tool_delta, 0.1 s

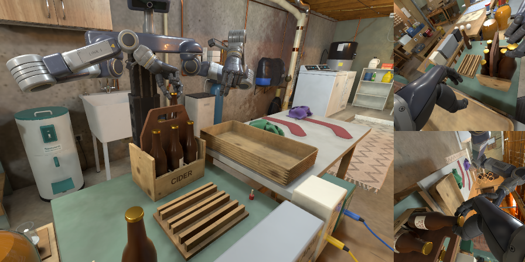R -87 147 750, 37 87 -34, 72 -4 69, 20, tips 16 29 124, 24 65 126, 6 63 125, -10 42 56, -22 42 51. L 110 132 786, -17 98 1, 5 -1 100, 45, tips 15 -17 124, 24 -76 125, 7 -77 125, -10 -40 66, -21 -39 59. Base. Camera 463, 1 36 93, 100 -3 0

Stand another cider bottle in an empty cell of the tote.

R489500507500499500485t502524491i498486496m499489495r500500500l500500500 L500500499500500500501t500500500i500499500m500500500r500499500l500500500
